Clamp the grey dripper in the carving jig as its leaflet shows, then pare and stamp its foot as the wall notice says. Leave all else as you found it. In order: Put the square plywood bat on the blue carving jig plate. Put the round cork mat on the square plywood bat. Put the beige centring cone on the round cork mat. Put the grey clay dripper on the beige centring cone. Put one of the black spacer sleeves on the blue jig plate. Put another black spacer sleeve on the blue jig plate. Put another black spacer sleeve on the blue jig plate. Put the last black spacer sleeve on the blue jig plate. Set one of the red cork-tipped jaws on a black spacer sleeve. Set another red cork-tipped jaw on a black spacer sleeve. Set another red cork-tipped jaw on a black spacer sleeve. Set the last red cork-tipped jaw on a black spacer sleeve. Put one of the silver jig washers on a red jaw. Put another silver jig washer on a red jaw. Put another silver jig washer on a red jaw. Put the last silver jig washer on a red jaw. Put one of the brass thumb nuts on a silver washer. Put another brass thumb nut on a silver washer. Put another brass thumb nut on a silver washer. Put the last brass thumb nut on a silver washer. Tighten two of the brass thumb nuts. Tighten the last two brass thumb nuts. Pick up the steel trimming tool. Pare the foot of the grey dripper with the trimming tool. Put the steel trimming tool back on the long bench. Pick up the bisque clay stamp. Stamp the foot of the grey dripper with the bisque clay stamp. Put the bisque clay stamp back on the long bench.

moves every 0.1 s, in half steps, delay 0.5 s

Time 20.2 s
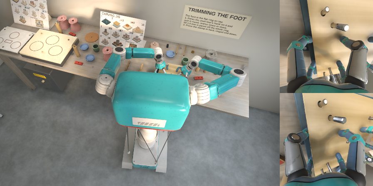C559 R583803473466593509455476586092t500444623i549500623m500549623r444500623e654737421 L547803483524597494585481549089t500552623i551500623m500449623r448500623e463740473

R492500498t500509501i495500500m500495500r507499501 Lm500517499
R496500497i494500500m500494500r508499501 L503504495r502500501
R503500495i496500500m500496500r507499501 L496502497t500499500i498500500
R509500494t500506500i499500500m500499500r505499501 L490502500
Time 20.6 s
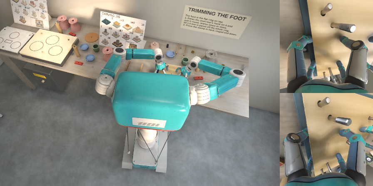C559 R583804474466594509455475586093t500444623i550500623m500550623r444500623e653737421 L547804483524597494585482549089t500552623i551500623m500449623r448500623e464741473

R514494493i502500500m500502500r501499500 L487496504i500500501m500514500
R514472493t500503500i501500500m500501500r502499500 L489472504i502500501m500509500
R509446496e512462490 L493444503m500503500r499500500
R507422495r502500500 L493420503m500495501
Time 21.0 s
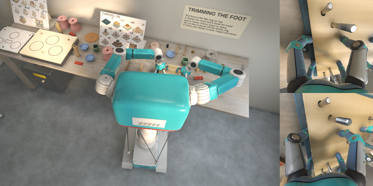C559 R583804473466594509455475586088t500445623i547500623m500547623r445500623e654737421 L546804483524597494585482549089t500552623i551500623m500450623r448500622e463741473

R509410494498500498500t500496500i505500500m500505500r499500500 L489410502m500488501
R520404494498500491500r498500500 L480402506501500506500m500487500
R533408490496500481500i505500500 L465404509503500515500m500490500
R550418484492500468500 L448414514505500524500m500494499
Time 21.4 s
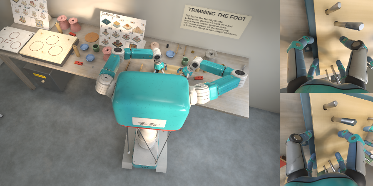C559 R586803472465593509456475586082t500451623i546500623m500546623r449500623e655736418 L544803484525597494585481549076t500551623i550500623m500462623r449500623e460740474

R562432478488500457500 L437430518506500530500
R557450481490500459500 L443448517507500528500
R542466486492500470500 L459464512504498521500t500501500
R524482493495502485500 L478480506
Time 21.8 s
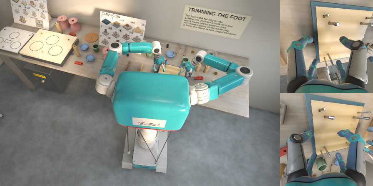C559 R589782471469595508455478586087t500449623i550500623m500550623r449500623e658722416 L541782485522597495586483549085t500551623i551500623m500453624r448500623e457726476

L493490503501500504500
hold
hold
hold
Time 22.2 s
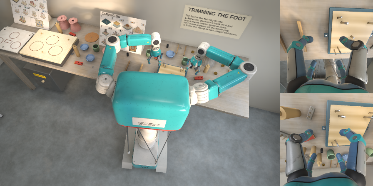C559 R601769467496600501451497587089t500449623i551500623m500551623r449500623e657714417 L528769489503600499588497548089t500551623i551500623m500448623r448500623e455716476

hold
R498496498 L500500498
hold
R498496498
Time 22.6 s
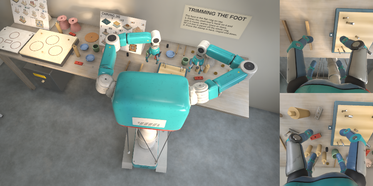C559 R604768467500600500452500588089t500449623i551500623m500551623r449500623e657713417 L527767490500600500587500549090t500552623i551500623m500448623r448500623e455715476

hold
hold
L479498494
L453498491
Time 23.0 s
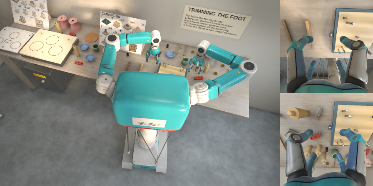C559 R604768467500600500452500588089t500449623i551500623m500551623r449500623e657713417 L527768490500600500587500549090t500552623i551500623m500448623r448500623e455715476

L425498489
L405498487
L393498485
L387498483
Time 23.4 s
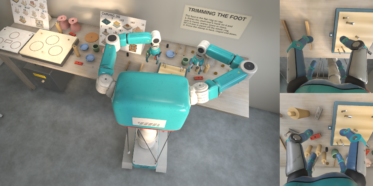C559 R603768467500600500452500588089t500449623i551500623m500551623r449500623e657713417 L526768489500600500587500549090t500552623i551500623m500448623r448500623e454715477

L385498483e388488467
L383496483
L383496483
L383498483
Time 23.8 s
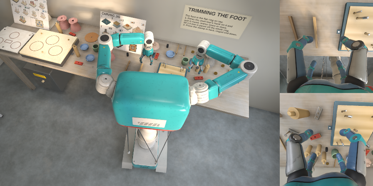C559 R603768467500600500452500588089t500449623i551500623m500551623r449500623e657713417 L512768488500600500587500549090t500552623i551500623m500448623r448500623e440715476

L385498483
L385498483
L383498483
L383498485
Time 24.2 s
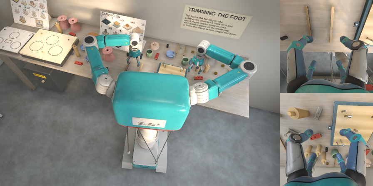C559 R603768467500600500452500588089t500449623i551500623m500551623r449500623e657714417 L484768484500600501587500549090t500552623i551500623m500448623r448500623e410712467

L393498485
L403498487
L423498489
L447498491
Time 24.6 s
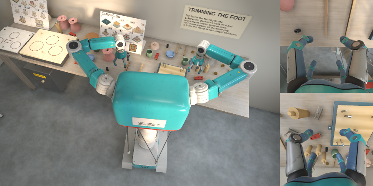C559 R603768467500600500452500588089t500449623i551500623m500551623r449500623e657714417 L463768481500600501587500549090t500552623i551500623m500448623r448500623e395711455

L473498494
hold
hold
L500496500498500500500
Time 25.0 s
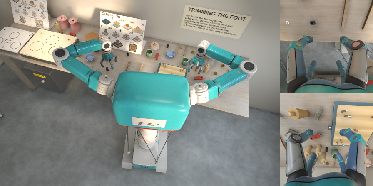C559 R603768467500600500452500588089t500449623i551500623m500551623r449500623e657714417 L437768478500600501587499549090t500552623i551500623m500448623r448500623e379706433

L500496500
hold
hold
B493500503
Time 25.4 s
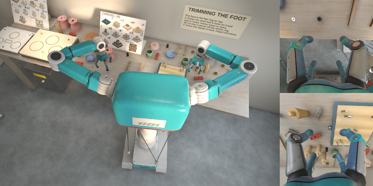C559 R603768467500600500452500588089t500449623i551500623m500551623r449500623e657714417 L432769477500600501587500549090t500552623i551500623m500448623r448500623e378706429

B481500509
B469500517
L500494490502500500500 B458499524
L499498496 B448499530
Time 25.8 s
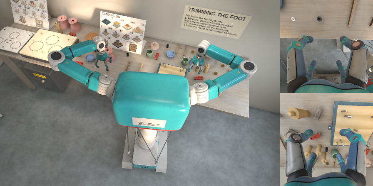C559 R603768467500600500452500588089t500449623i551500623m500551623r449500623e657714417 L432768477500600500587500549090t500552623i551500623m500448623r448500623e378706430

B442500533
R498496498 L499496496 B438501536
B436501541
B438501543
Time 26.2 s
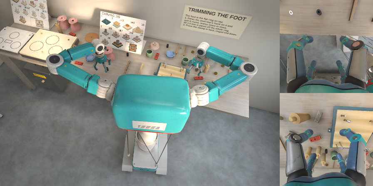C559 R601768461500600499450500587089t500449623i551500623m500551623r449500623e655713412 L430768468500600499587500550090t500552623i551500623m500448623r448500623e377706420

B444501543
R502500502500498500500 B452501542
L500500502 B462501539
B474501534
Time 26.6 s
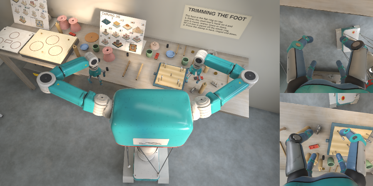C559 R594768440500600500443500582089t500449623i551500623m500551623r449500623e651714394 L422768434500600500582500557090t500552623i551500623m500448623r448500623e373706376

B487502528
L499500504 B498502522
B506502518
L502498502 B513502519
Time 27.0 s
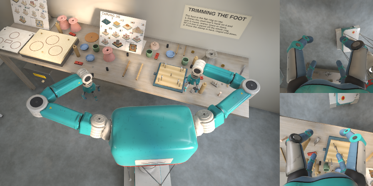C559 R589768424500600500438500579089t500449623i551500623m500551623r449500623e649714384 L418768407500600500579500562090t500552623i551500623m500448623r448500623e372706352

B518503521
B523503524
B528504529
B534505533
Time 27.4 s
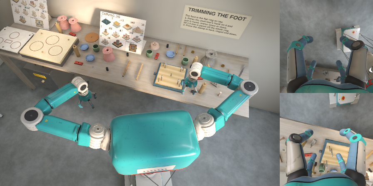C559 R583768421500600500433500575089t500449623i551500623m500551623r449500623e646714385 L414768394500600500575500566090t500552623i551500623m500448623r448500623e371706337

B539506537
B542506542
B546507547
L498498498 B550509550
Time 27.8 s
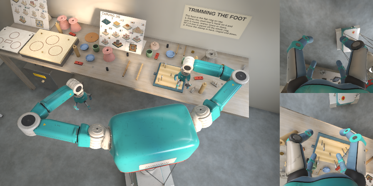C559 R572768434500600500426500568089t500449623i551500623m500551623r449500623e638714404 L407768391500600500568500573090t500552623i551500623m500448623r448500623e369706330

B553510554
B556511559
R498498500 B557513561
B558514563
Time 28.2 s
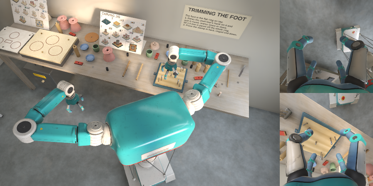C559 R550768457500600500416500555089t500449623i551500623m500551623r449500623e620714438 L394768388500600500555500583090t500552623i551500623m500448623r448500623e367706321

B559516564
B559517564
B559519563
B558521562
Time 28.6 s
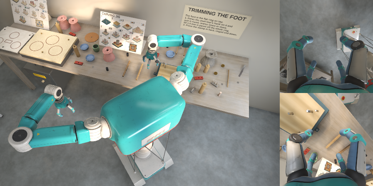C559 R511768486500600500406500533089t500449623i551500623m500551623r449500623e578714489 L376768381500600500534500594090t500552623i551500623m500448623r448500623e366706308

B555522559
B553524556
B550526551
B547527548
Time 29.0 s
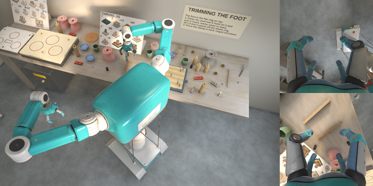C559 R471768503500600500401500512089t500449623i551500623m500551623r449500623e542714517 L361768372500600500513500599090t500552623i551500623m500448623r448500623e367706300

B543528544
B540530537
B535532531
B530533525
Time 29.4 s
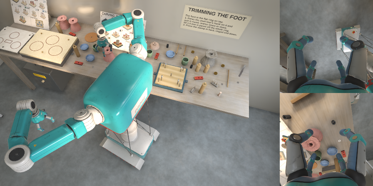C559 R423768512500600500401500488089t500449623i551500623m500551623r449500623e489714543 L348768358500600500489500599090t500552623i551500623m500448623r448500623e371706290

R504496499 B525534517
L502496498 B520536510
B515537503
L502496500 B511538495
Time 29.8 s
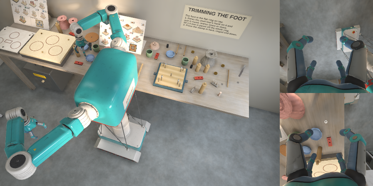C559 R379768511500600500405500468089t500449623i551500623m500551623r449500623e433714555 L338768345500600500468500595090t500552623i551500623m500448623r448500623e376706282

B507538486
hold
hold
R502498500
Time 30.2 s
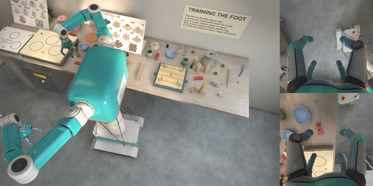C559 R359768507500600500409500458089t500449623i551500623m500551623r449500623e413714556 L335769338500600500459500591090t500552623i551500623m500448623r448500623e379706280

hold
L502498498
hold
hold
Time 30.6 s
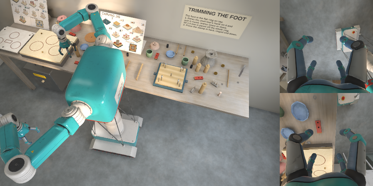C559 R359768509500600500408500460089t500449623i551500623m500551623r449500623e414714557 L331768340500600500461500592090t500552623i551500623m500448623r448500623e373706281

hold
hold
Rt500499500i501500500m500501500r499500500 B500500500
Rt500489500i511500500m500511500r489500500
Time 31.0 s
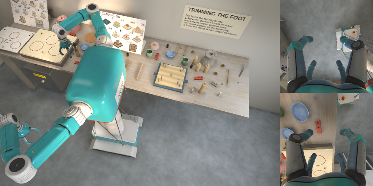C559 R358768508500600500409500458089t500449623i551500623m500551623r449500623e412714557 L333768338500600500459500591090t500552623i551500623m500448623r448500623e376706280

Rt500470494i530500494m500531494r470500494
R503498505500502500500t500455483i543500485m500543485r457500485 L497498505
R503500505t500460479i541500479m500541479r459500479 L494498507500502500500
Rt500476482i527500481m500527481r473500481 L502496500
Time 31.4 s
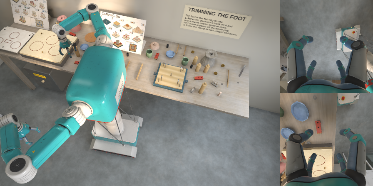C559 R358768508500600500409500458089t500449623i551500623m500551623r449500623e412714557 L333768338500600500459500591090t500552623i551500623m500448623r448500623e376706280

R503494496t500488488i515500486m500515486r485500486 L507496495
R496498497500498500500 L505498497500498500500
L502498498
hold
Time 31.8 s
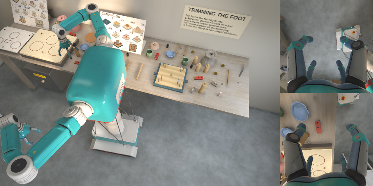C559 R358768508500600500409500459126t500422619i576500620m500576620r424500620e412713557 L333769339500600500459500591090t500552623i551500623m500448623r448500623e376706280

R503496505t500502502i495500505m500495505r505500505
R507498524500502500500t500512510i488500511m500487511r512500511
R512500549500504500500t500511509i489500509m500489509r511500509
R521502578500506500500t500507505i495500504m500495504r505500504
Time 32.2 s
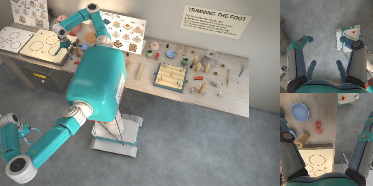C559 R358768508500600500409500459126t500397602i603500601m500603601r397500601e412714557 L333768339500600500459500591090t500552623i551500623m500448623r448500623e376706280

R527502597500506500500m500501498
R531504610500506500500t500497495m500503496
R530504616502508500500t500504502i514500486m500515486r485500486
R529504618502508500500t500497498i511500490m500511490r489500490
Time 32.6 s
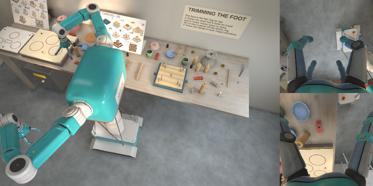C559 R359768512500600500409500459126t500405609i596500609m500595609r404500609e416713558 L333768339500600500459500591090t500552623i551500623m500448623r448500623e376706280

R531504618500508500500t500507504i497500502m500497502r503500502
R531504620500508500500t500504503i501500499m500497502r503500502
R529504618500508500500i493500505m500490507r510500507
R529506618502508500500i493500503m500492504r508500504
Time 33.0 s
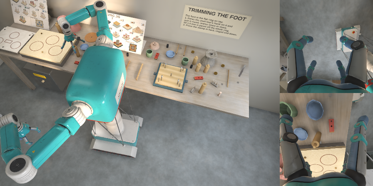C559 R363769530500600499407500463126t500407610i590500614m500590614r410500614e429709561 L333768339500600500459500591090t500552623i551500623m500448623r448500623e376706280

R529506618502508500500i492500504m500497501r502500501
R531506618502508500500i499500500m500497502r503500502
R530512616502506500500t500502501i496500503m500498502r503500502
R526530603500506498500t500500499i499500501m500498502r503500502
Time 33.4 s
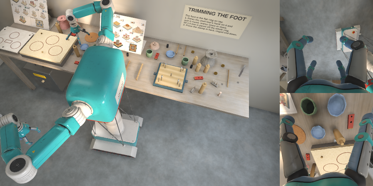C559 R370770556500600499405500469126t500412613i594500610m500595610r406500610e441704560 L333768339500600500459500591090t500552623i551500623m500448623r448500623e376706280

R521550586500506498500t500500499
R515572558t500499499
R508582532e474532505
R504586513 L500498498
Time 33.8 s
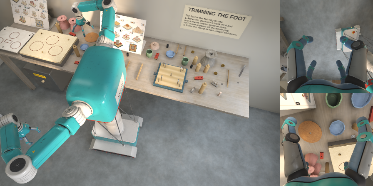C559 R376772581500600500403500474126t500413615i587500614m500589613r411500613e444704560 L333768339500600500459500591090t500552623i551500623m500448623r448500623e376706280

R499580504
R502568498
R502548498
R500524498
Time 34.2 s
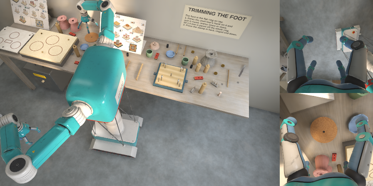C559 R381783600501600499402500478126t500414614i586500615m500587615r413500615e440711562 L333768339500600500459500591090t500552623i551500623m500448623r448500623e376706280

hold
hold
R502496500
hold
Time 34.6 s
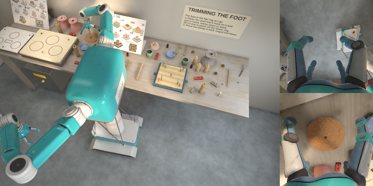C559 R381800601501600500402501478126t500413614i586500615m500587615r414500615e435718562 L333768339500600500459500591090t500552623i551500623m500448623r448500623e376706280

hold
R500496502
hold
hold
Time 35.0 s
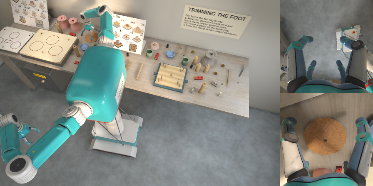C559 R381804601501600500402501478126t500413614i586500615m500587615r414500615e435720562 L333768338500600500459500591090t500552623i551500623m500448623r448500623e376706280

R500500500
R500514502
R499528506
R499534506
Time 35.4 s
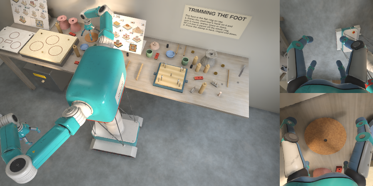C559 R381803601501600500402501478126t500413614i586500615m500587615r414500615e435720562 L333768338500600500459500591090t500552623i551500623m500448623r448500623e376706280

R499530504
R500526500
R502522500
R500514500
